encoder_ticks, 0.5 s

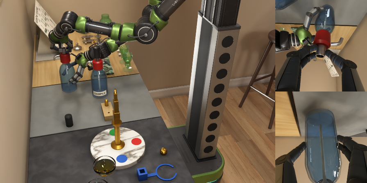R joints -16 8 66 -67 -37 -33, 668 -102 77, 74 32 -59, -39 92 0, 76, tips 0 -46 145, 12 48 147, -12 47 147. L joints -19 32 68 19 -57 -158, 672 -96 242, -12 -54 -84, 99 -11 -7, 19, tips 0 19 145, 12 -17 146, -12 -18 147. Torso joints 756. Base. Camera 653 1363 951, -20 -80 -57, -97 24 0
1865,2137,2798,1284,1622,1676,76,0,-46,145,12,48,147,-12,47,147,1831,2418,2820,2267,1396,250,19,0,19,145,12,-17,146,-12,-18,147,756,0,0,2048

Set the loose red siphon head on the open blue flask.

1865,2135,2801,1284,1621,1673,61,0,-16,140,12,22,144,-12,21,144,1727,2500,2746,1805,1131,844,40,0,28,145,12,-30,146,-12,-27,147,756,0,0,2048
